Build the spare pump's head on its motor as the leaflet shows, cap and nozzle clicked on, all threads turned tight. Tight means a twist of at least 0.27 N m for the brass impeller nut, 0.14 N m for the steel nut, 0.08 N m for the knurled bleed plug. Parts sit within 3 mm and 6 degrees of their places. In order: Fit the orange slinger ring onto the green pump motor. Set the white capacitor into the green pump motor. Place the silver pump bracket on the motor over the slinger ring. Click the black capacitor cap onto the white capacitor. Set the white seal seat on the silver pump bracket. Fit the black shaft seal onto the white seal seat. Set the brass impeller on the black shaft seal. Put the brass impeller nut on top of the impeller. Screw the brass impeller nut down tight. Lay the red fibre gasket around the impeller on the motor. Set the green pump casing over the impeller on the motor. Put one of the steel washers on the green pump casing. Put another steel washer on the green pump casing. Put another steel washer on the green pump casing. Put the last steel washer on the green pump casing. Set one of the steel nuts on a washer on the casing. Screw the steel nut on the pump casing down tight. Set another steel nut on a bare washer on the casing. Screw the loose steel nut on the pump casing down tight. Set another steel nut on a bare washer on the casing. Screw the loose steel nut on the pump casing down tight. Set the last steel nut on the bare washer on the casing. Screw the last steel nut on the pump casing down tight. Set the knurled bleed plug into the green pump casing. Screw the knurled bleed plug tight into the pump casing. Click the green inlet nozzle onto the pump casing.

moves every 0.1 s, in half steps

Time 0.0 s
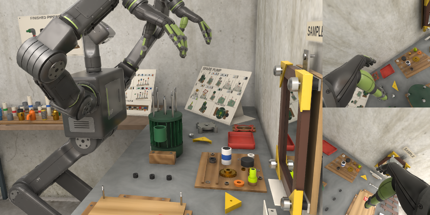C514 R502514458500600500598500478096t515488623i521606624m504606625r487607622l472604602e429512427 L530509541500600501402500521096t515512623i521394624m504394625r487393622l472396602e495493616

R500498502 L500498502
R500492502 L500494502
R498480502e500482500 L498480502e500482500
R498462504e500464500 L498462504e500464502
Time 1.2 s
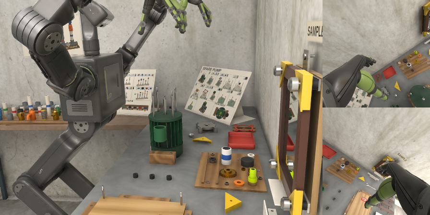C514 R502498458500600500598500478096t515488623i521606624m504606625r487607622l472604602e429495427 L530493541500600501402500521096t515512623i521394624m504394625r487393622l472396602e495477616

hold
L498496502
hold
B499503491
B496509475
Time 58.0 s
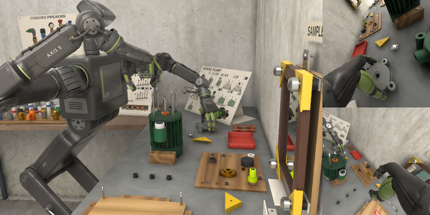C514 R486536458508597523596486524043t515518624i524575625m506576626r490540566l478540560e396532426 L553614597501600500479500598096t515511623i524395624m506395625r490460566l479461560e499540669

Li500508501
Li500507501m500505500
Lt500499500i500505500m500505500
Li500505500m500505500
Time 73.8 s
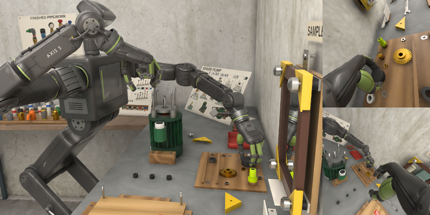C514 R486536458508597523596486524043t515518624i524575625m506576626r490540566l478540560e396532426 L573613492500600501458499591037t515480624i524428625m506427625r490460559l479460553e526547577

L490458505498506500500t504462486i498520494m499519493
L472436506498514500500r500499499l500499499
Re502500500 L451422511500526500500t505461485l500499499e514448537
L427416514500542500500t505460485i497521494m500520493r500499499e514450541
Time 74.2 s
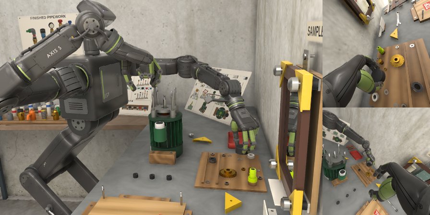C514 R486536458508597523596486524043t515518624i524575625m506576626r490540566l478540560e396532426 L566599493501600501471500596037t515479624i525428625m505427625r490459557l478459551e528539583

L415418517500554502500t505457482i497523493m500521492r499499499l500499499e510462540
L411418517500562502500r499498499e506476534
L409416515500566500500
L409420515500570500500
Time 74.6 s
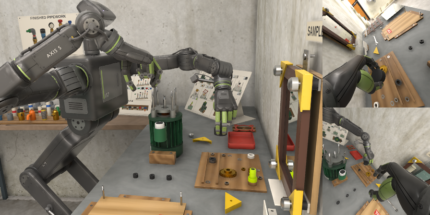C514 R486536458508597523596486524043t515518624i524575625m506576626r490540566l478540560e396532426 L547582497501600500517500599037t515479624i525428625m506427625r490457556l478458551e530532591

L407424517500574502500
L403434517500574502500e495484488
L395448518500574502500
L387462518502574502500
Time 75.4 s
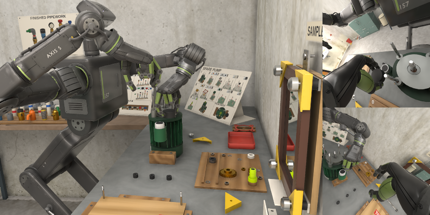C514 R485536458508597523596486524043t515518624i524575625m506576626r490540566l478540560e396532426 L502568504501600499592499540037t515479624i525428625m506427625r490457556l478458551e529529586

L437508513500526502500
L464516508500512502500e497504488
Re498496500 L486516505500504502500e498504492
hold
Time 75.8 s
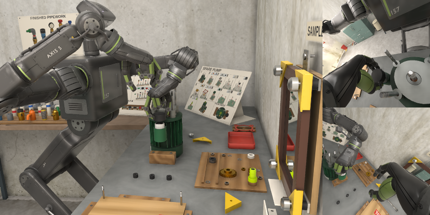C514 R486536458508597523596486524043t515518624i524575625m506576626r490540566l478540560e396532426 L496571505500600500595500532037t515479624i525428625m506427625r490457556l478458551e528531584

L498500502
hold
hold
hold
L498508504498500500500
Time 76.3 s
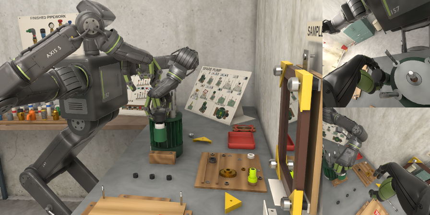C514 R486536458508597523596486524043t515518624i524575625m506576626r490540566l478540560e396532426 L495571505500600500595500532037t515479624i525428625m506427625r490457556l478458551e528531584

L498520504496500500500
L500522502
L500514502498500500500
L498506502
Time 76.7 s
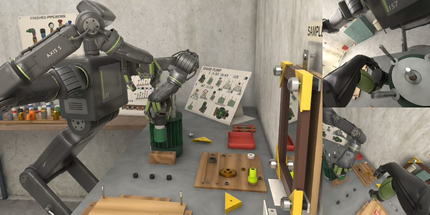C514 R486536458508597523596486524043t515518624i524575625m506576626r490540566l478540560e396532426 L496575505500600498595501532037t515479624i525428625m506427625r490457556l478458551e529534585

hold
hold
Lt506458482i496523492
hold
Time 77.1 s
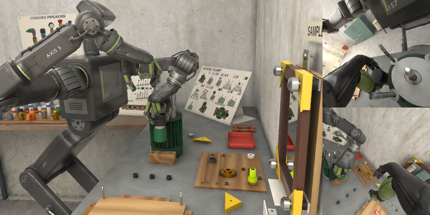C514 R486536458508597523596486524043t515518624i524575625m506576626r490540566l478540560e396532426 L495576505500600498595501532037t515479624i525428625m506427625r490457556l478458551e529534585

L498504502
L498512502
L498516502
L498516504
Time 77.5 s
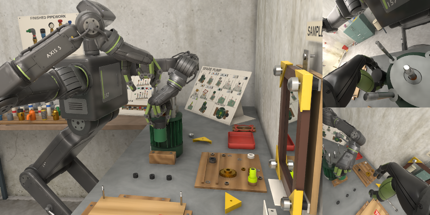C514 R486536458508597523596486524043t515518624i524575625m506576626r490540566l478540560e396532426 L495578505500600498595501532037t517479624i524428625m506427625r490457556l478458551e529536585

L498518504
L498524504
L500530504t504457483i497522494
L500534504
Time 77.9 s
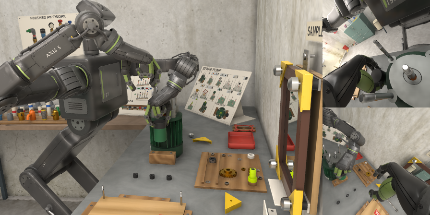C514 R485536458509597523596486524043t515518624i524575625m506576626r490540566l478540560e396531426 L495579505500600497595501532037t516480624i524429625m506428624r490457556l478458551e529537585

L500534504
L500532504
hold
hold
L500514504e498496500
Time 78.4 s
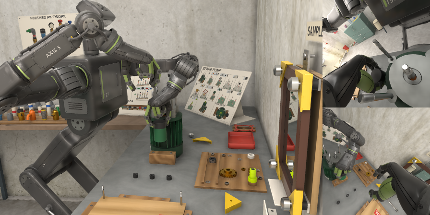C514 R485536458509597523596486524043t515518624i524575625m506576626r490540566l478540560e396532426 L495579505500600497595501532037t516481624i524429625m505428623r490457556l478458551e529537585

L500500504
L500496504
L500494504
L500494504
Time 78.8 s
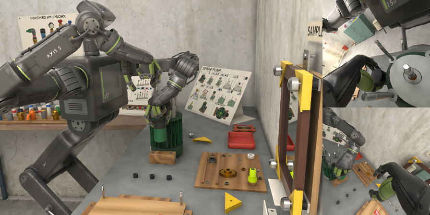C514 R486536458508597523596486524043t515518624i524575625m506576626r490540566l478540560e396532426 L495579505500600498595501532037t517480624i524428625m505428624r490457556l478458551e529535585

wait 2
Lt501477494i499512497m500511497
Lt500501500i500501500m500501500
Lt500502500i500498500m500498500
Lt500504500i500496500m500496500
Lt500510499i500490500m500490500r500501502l500501501
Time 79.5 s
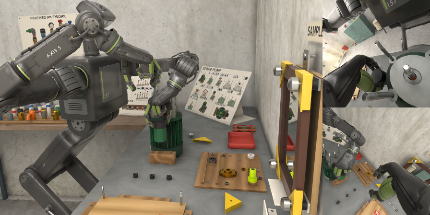C514 R485536458508597523596486524043t515518624i524575625m506576626r490540566l478540560e396532426 L495578505500600498595501532043t517483624i524425625m505425625r490457556l478458551e529535585

Lt499508500i499490500m501489500r501503503l501503503
L498498502t499504500i500495500m501494500r500501505l501503505
Lm501501501r500501504l501501506
L498488502t499498500i500502500r500499505l500500505
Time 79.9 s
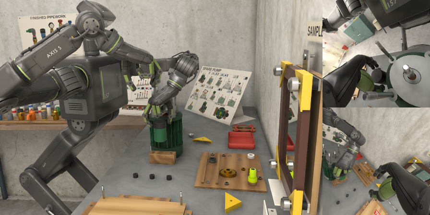C514 R486536458508597523596486524043t515518624i524575625m506576626r490540566l478540560e396532426 L496578506500600498595501532058t516490624i524417625m506416625r490459560l479461555e529535585

L498472502r500501505
L514456497500496500500t499494500i500505500m500505500r500501504l500500503
L540446490500486500500i500505500m500505500
L573454480500474500500i500505500m500506500r500500501e498474494
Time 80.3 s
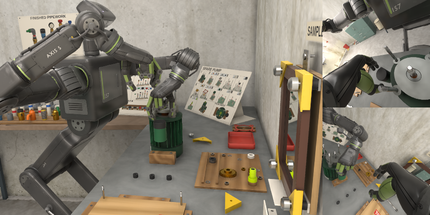C514 R485536458508597523596486524043t515518624i524575625m506576626r490540566l478540560e396532426 L499570504500600498593501536048t515485624i524422625m506422626r490460565l478461560e529531585

L603474470500462500500t500496500i500505500m500506500e496478496
L622490465500452498500t500496500i500505500
L626498467502444498500
L627500471500438498500t501500500i500501500
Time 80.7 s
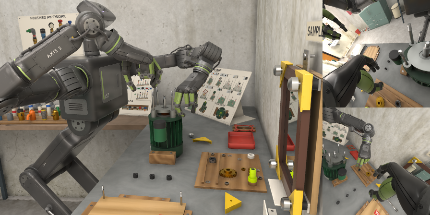C514 R486536458508597523596486524043t515518624i524575625m506576626r490540566l478540560e396532426 L524567497500600499576500565038t515481624i524427625m506427626r490460566l478461560e528529583

L627514479500432500500t501493499i500504499m500504498r500500499l501500499e498498492
L626532493500428500500t500498500i499500500m500500499r500500501l501500500e502502500
L619546508500428498500t500494499i500503499m500503499r500500499l501500499
L611564524500428498500t499502501i500498501m500498501r500500501l500501500
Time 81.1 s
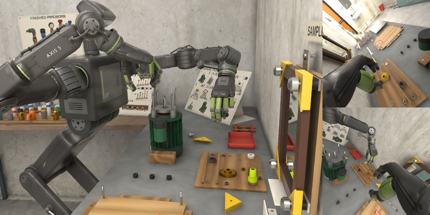C514 R486536458508597523596486524043t515518624i524575625m506576626r490540566l478540560e396532426 L550573494500600500534500594033t515477624i523429625m506429624r490460566l479461560e528530583

L600576535500432498500
L590586543500440500500
L585590547500446500500e507536522
L577586544500454500500e501532514
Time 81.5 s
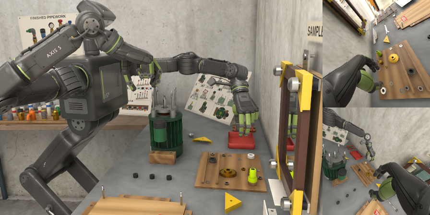C514 R486536458508597523596486524043t515518624i524575625m506576626r490540566l478540560e396532426 L571591502499600501489499599036t515479625i524427626m506428625r490460566l479461560e530537589

L562574537500464498500
L539562526500476498500
L519548515
L504530506
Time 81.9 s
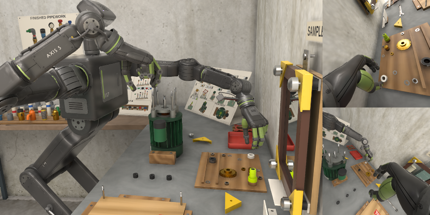C514 R486536458508597523596486524043t515518624i524575625m506576626r490540566l478540560e396531426 L581605507500600501470499595036t515479625i524427626m506428625r490460566l479461560e530544589

L500512502
hold
hold
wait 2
L498510502
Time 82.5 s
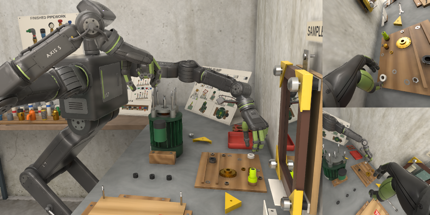C514 R486536458508597523596486524043t515518624i524575625m506576626r490540566l478540560e396531426 L581607507500600501470499596036t515479625i524427626m506428625r490460566l479461560e530545589

L498522502
L498528502
L498526502
L498524502
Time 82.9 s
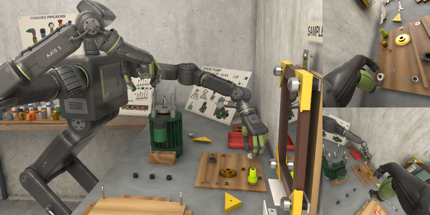C514 R486536458508597523596486524043t515518624i524575625m506576626r490540566l478540560e396531426 L581612507500600501470499596036t515479625i524427626m506428625r490460566l479461560e529549588

L498520502
L498510502
L498502502
Lt500493500i500506500m500505500
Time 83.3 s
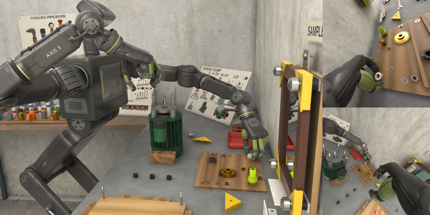C514 R485536458508597523596486524043t515518624i524575625m506576626r490540566l478540560e396531426 L581615507500600501470499596036t515479625i524428626m506428625r490460566l479461560e528550587

hold
Li500507500m500505500
Lt500493499i500507499m500505500
Li500507499m500505500
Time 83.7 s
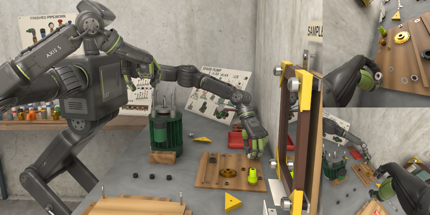C514 R485536458508597523596486524043t515518624i524575625m506576626r490540566l478540560e396531426 L581615507500600501470499596025t515474625i524435626m506434625r490460566l479461560e528550587

Lt500494500i500506500m500505500
Lt500499500i499500500m500505500
Li500499500m500505500
Lt501496499i500501499m500501500
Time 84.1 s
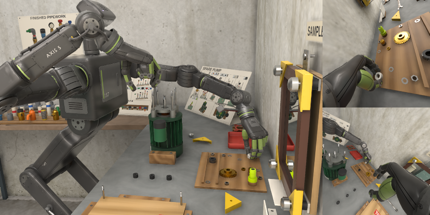C514 R486536458508597523596486524043t515518624i524575625m506576626r490540566l478540560e396531426 L581615507500600501470499596020t514474625i524437626m506439626r490460566l479461560e528550587

Lt501491498i500505499m500501499r500500499l500499499
Lt501487497i499507499m500503498r500500497l501499498
Ll501499497
Lr500500497
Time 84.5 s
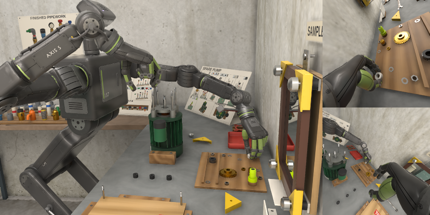C514 R486536458508597523596486524043t515518624i524575625m506576626r490540566l478540560e396531426 L581615507500600501470499596018t514472625i524439626m507439625r490460564l479460557e528550587

Lr500500497l500500498
Lr500500497l500500498
hold
Lr500500497l500499498
L498500504
L498494504r500499497l500499498
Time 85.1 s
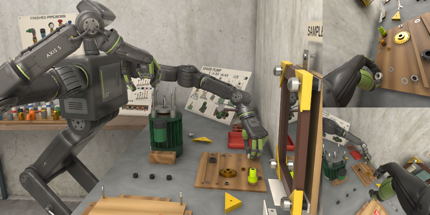C514 R486536458508597523596486524043t515518624i524575625m506576626r490540566l478540560e396531426 L581615507500600501470499596018t514472625i524439626m507439625r490460559l479460554e528550587

L498486502
L500472502t502489498i499506498r500499498l500499498
L498460502
L494434504e509456514
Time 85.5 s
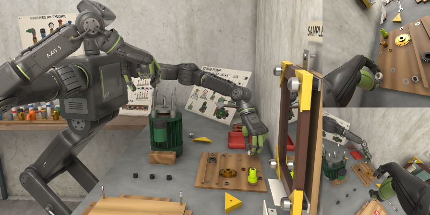C514 R486536458508597523596486524043t515518624i524575625m506576626r490540566l478540560e396531426 L581610507500600501470499596018t514472625i524438626m507439625r490459557l478459552e529548588

L490408505498502500500r499499499l500500499e509444522
L488384507498504500500e505434522
L484374507500506500500e501432520
L482370507500508500500i499507498r500498499e499434512
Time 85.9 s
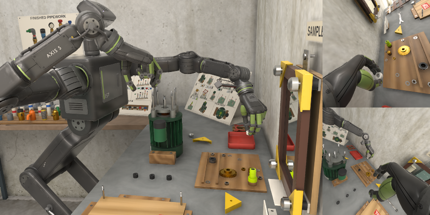C514 R486536458508597523596486524043t515518624i524575625m506576626r490540566l478540560e396532426 L579588508500600500473500596018t514471625i524438626m507439625r490458556l478458551e531534594

L480368507500508500500e494434508
L470372510500508500500e493434510
L459376512500510500500
L439390519500510502500
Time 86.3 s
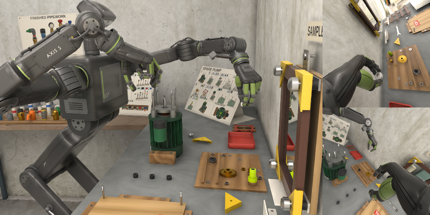C514 R486536458508597523596486524043t515518624i524575625m506576626r490540566l478540560e396532426 L572560510501600500479500598018t514472625i524438626m507439625r490457556l478458551e529520597

L417404525500510502500
L397428530500512500500e485450561
L386452534500512500500e484456565
L378472537500510502500e484470565
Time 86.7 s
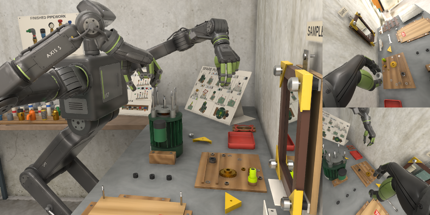C514 R486536458508597523596486524043t515518624i524575625m506576626r490540566l478540560e396531426 L552545516502600500487500599018t514472625i524438626m507439625r490457556l478458551e526509610

L374488535500508502500e481474559
L374498535500508502500
L374500535500508502500
L372502535500508502500e480480539
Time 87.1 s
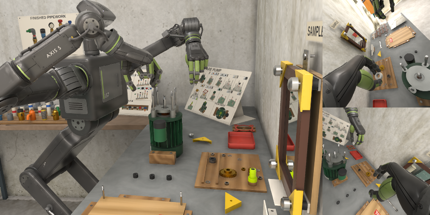C514 R486536458508597523596486524043t515518624i524575625m506576626r490540566l478540560e396532426 L525543523502600500493500600018t514471625i524438626m507439625r490457556l478458551e522504623

L376508535500508502500e478476533
L397522530500506502500
L425536522500504502500
L457538514
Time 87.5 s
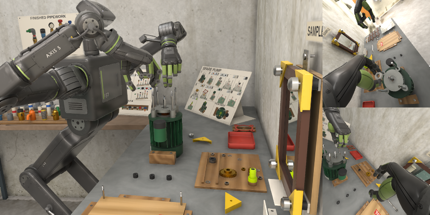C514 R485536458508597523596486524043t515518624i524575625m506576626r490540566l478540560e396532426 L504548529502600500497500600018t514471625i524438626m507439625r490457556l478458551e519501628

L480532507500502502500
L494518502
hold
L500498502
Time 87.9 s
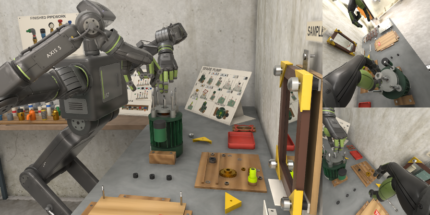C514 R486536458508597523596486524043t515518624i524575625m506576626r490540566l478540560e396532426 L501552530501600501498499600018t514471625i524438626m507439625r490457556l478458551e519502628

hold
Lt503490498
hold
hold
L500510504
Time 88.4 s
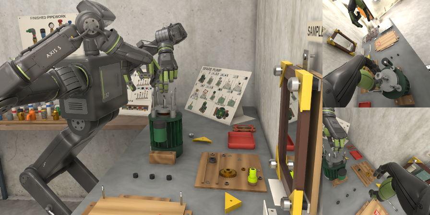C514 R485536458508597523596486524043t515518624i524575625m506576626r490540566l478540560e396532426 L501552530501600501498499600018t515472625i524438626m507439625r490457556l478458551e519502628

L500520504
L500528504
L500528502
L500522502e502502498
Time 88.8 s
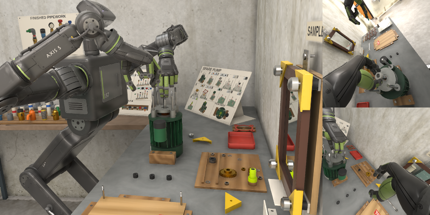C514 R485536458508597523596486524043t515518624i524575625m506576626r490540566l478540560e396532426 L502558530501600501498499600018t515472625i524438626m507439625r490457556l478458551e521504628

L500512502
L498504502
Lt501489497
hold
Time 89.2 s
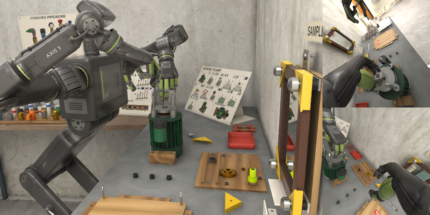C514 R485536458508597523596486524043t515518624i524575625m506576626r490540566l478540560e396532426 L501560530501600501498499600018t515472625i524438626m507439625r490457556l478458551e520504628

hold
L500512504
L500524502
L500530502
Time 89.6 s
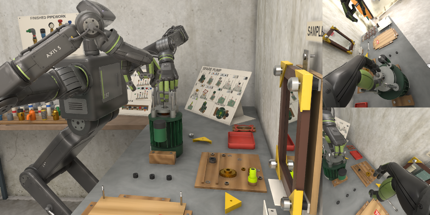C514 R485536458508597523596486524043t515518624i524575625m506576626r490540566l478540560e396532426 L502562530502600501498499600018t515471625i524438626m507439625r490457556l478458551e521505627

L498528502
L498520502
L500514502
hold
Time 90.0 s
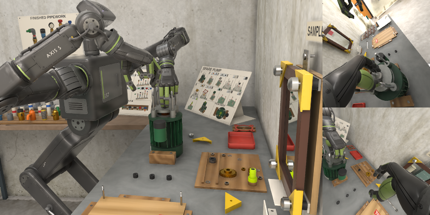C514 R486536458508597523596486524043t515518624i524575625m506576626r490540566l478540560e396532426 L502567530501600501498499600018t515471625i524438626m507439625r490457556l478458551e522507627

hold
L498500504
hold
Lt501493498i499506498m500502499
Lt500498500i500502500m500501500
